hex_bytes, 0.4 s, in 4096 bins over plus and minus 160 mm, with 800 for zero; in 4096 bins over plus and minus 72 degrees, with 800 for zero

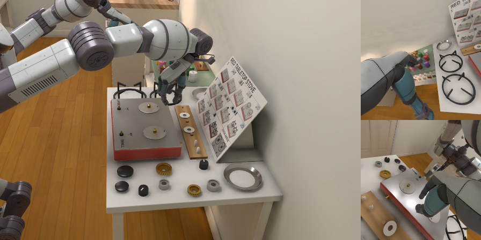R 14 683 1222, -1 100 0, -87 -1 -49, 8, tips 22 38 153, 23 78 154, 8 54 92. L -229 599 1595, 1 100 0, -86 1 -50, 119, tips 22 29 142, 30 -145 144, 6 -145 145. Base. Camera 843, 4 53 84, 100 -8 0

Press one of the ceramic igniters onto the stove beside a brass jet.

9C478187C8037FF3FBE667FA7D28137F882F80E80180380E800800800800800800000800800800800800800800800800800800800
